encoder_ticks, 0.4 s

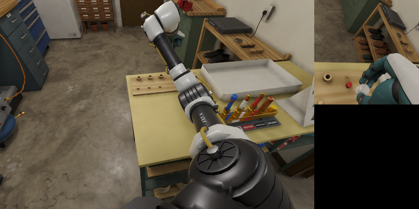R joints 45 49 79 7 -101 50, 467 -658 241, 2 -5 -100, 27 -96 5, 15, tips 16 31 124, 24 60 125, 6 61 125, -10 42 56, -22 41 51. Torso joints 305. Base. Head -50 44. Camera 76 -69 605, 41 -55 -73, -76 -64 5
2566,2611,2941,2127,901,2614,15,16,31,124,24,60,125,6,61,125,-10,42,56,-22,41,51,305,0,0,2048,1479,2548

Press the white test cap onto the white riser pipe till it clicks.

2554,2621,2962,2141,892,2624,0,17,44,120,22,53,123,6,55,122,-11,42,56,-22,41,51,305,-19,14,2009,1480,2548
